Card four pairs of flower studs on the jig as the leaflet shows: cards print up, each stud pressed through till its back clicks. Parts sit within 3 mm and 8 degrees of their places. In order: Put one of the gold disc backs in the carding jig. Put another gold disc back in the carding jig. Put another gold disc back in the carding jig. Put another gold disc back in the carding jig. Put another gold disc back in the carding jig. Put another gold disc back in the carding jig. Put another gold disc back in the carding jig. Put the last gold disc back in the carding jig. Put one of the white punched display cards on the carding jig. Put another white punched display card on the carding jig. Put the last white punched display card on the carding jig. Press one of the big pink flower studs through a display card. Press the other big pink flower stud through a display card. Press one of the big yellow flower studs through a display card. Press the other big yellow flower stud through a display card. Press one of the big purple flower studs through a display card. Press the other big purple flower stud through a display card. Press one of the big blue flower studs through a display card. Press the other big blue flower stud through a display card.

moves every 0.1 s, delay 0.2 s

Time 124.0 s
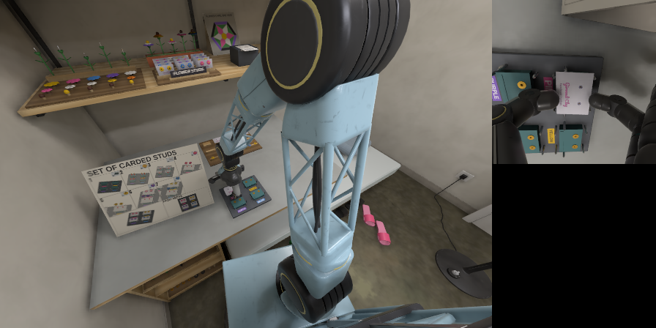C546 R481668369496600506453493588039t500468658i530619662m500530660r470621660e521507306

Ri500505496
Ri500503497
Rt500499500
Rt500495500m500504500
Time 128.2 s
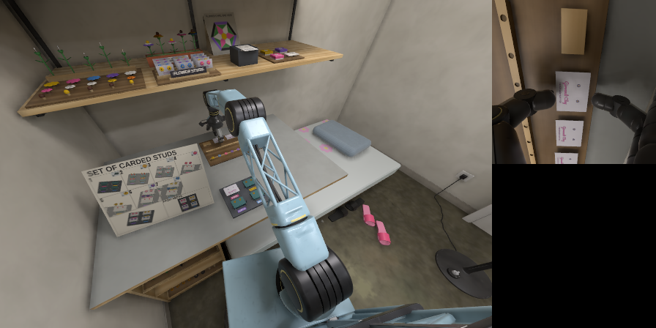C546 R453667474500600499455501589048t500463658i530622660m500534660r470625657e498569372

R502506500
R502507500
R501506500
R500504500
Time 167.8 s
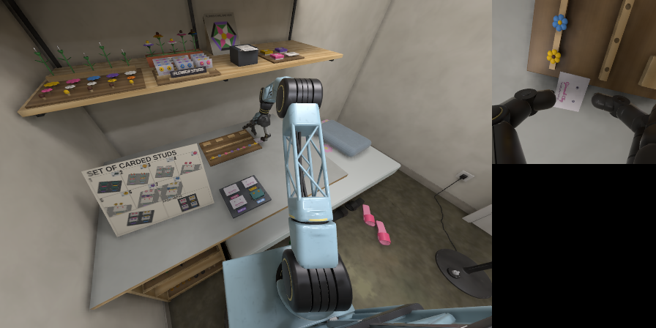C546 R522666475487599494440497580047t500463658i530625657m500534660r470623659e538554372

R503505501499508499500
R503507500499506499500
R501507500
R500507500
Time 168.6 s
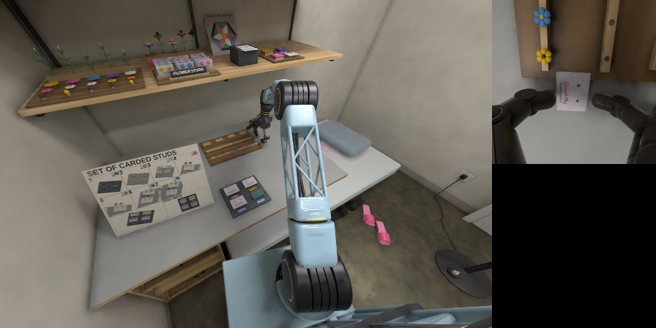C546 R524670476488599493455500589047t500463658i530625657m500534660r470623659e537556374

hold
R501502500
R501504500
R501507500
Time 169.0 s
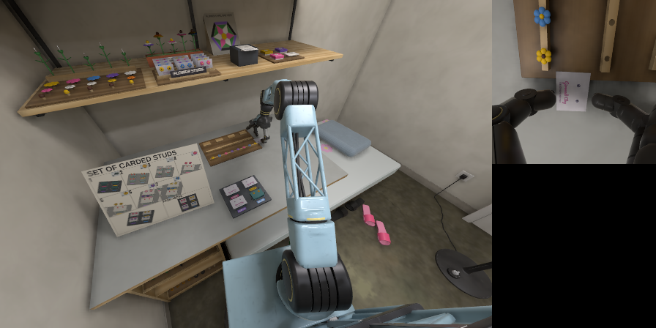C546 R524670476488599494455500589047t500463658i530625657m500534660r470623659e537556374

R501508499
R501507499
R501504500
hold
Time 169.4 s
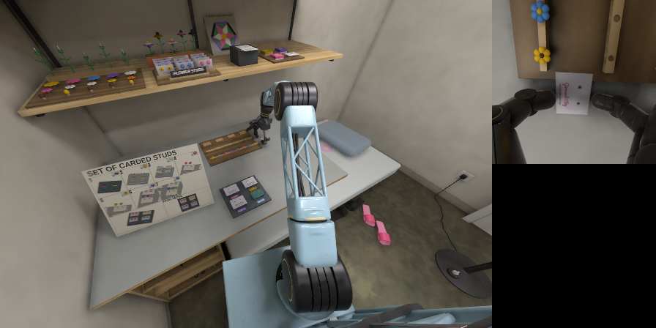C546 R524673475488599493455500589047t500463658i530624657m500534660r470623659e537557374

R500501500r500502498
Rt500501500m500498500
R500500500t500504500m500496500
Rt500501500i500499501m500497499r500500499
Rt500502499i500496504m500497499r500497502
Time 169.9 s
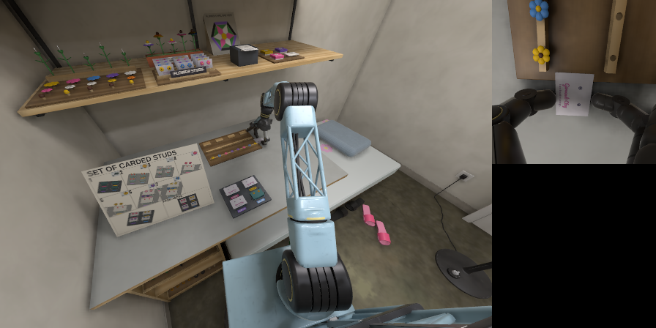C546 R524674475487599494455500589045t500464658i530625657m500533660r470623659e537557375

Rt500503499i500494505m500496499r500496504
Ri500493505r500496504
Ri500495504m500497500r500496503
Rt500501501i500505496m500501501r500503497
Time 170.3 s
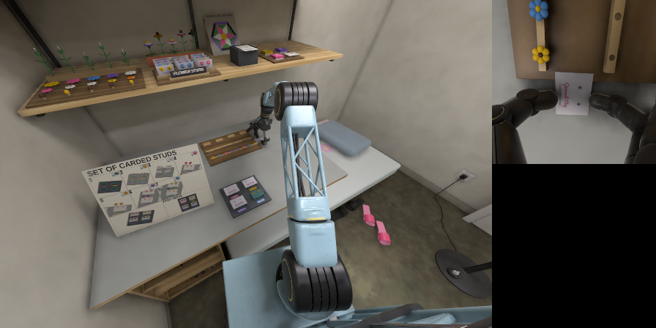C546 R524673476487599494455499589040t500466657i530620661m500530659r470620661e537557375

Ri500506495r500505496
R500502499499500499500i500507493m500502501r500506494
Ri500502498r500506494
R500501500i500503497m500502501
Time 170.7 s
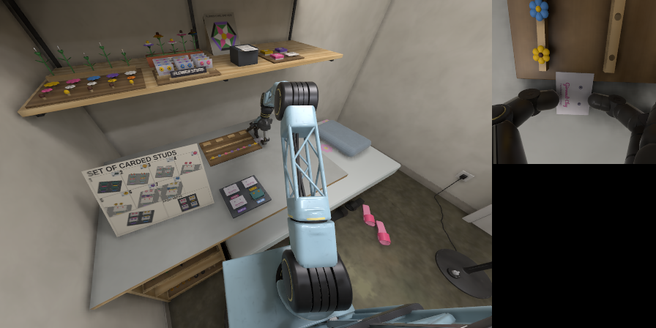C546 R524673476487599495455499589038t500468658i530624658m500529660r470621661e537557374

Ri500502498r500502498
R500500500i500504497
Rm500501501r500500501
R500498500i500503497
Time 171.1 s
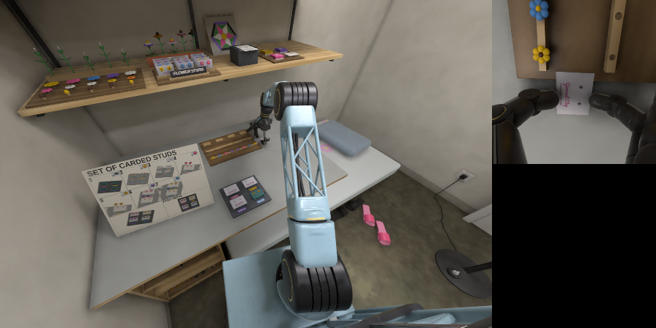C546 R524673476488599494455500589039t500468658i530622659m500531660r470625656e537557375

R500496499i500501499
R500494500m500499500
R500491500
R500489500
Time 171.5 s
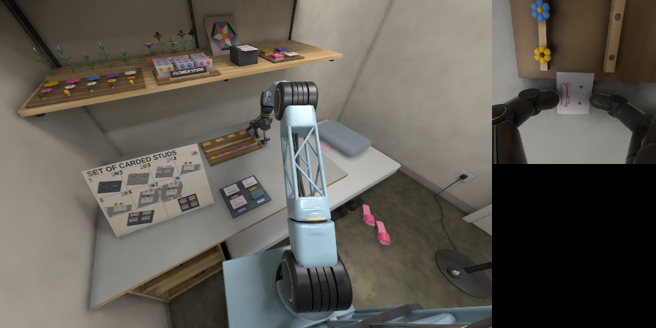C546 R524672475488599494455500589040t500468658i530625656m500531661r470625657e537556374

R500487499
R500487500
R500487499
R499484493
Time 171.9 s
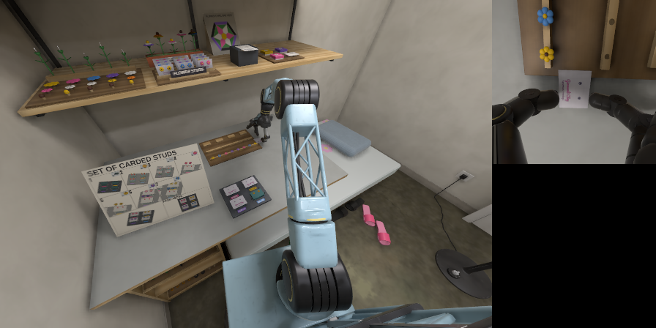C546 R524667475488599494455500589039t500468658i530625657m500530661r470625657e537554373

R498481484
R497484470501500499500
R497490459
R496493451501500499500
